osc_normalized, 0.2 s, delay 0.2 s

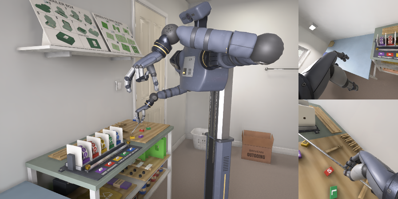R 295 -437 71, 8 16 -98, 95 -30 3, 3, tips 16 37 125, 22 57 126, 4 54 126, -13 51 122, -28 53 109. L 481 328 416, 0 0 -100, -100 0 0, 90, tips 15 6 124, 24 -99 125, 7 -99 125, -10 -40 66, -21 -39 60. Base. Camera 678 1040 492, -29 -94 -16, -95 30 0

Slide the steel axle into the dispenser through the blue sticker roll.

[-0.019, -0.004, -0.003, -0.008, -0.001, -0.147, 1.00, 0.000, 0.000, 0.000, 0.000, 0.000, 0.000, 0.000, 0.000, 0.000, 0.000, 0.000, 0.000, 0.000, 0.000, 0.000, 0.000, 0.000, 0.000, 0.000, 0.000, 0.000, -0.88, 0.000, 0.000, 0.000, 0.000, 0.000, 0.000, 0.000, 0.000, 0.000, 0.000, 0.000, 0.000, 0.000, 0.000, 0.000, 0.000, 0.000, 0.000]
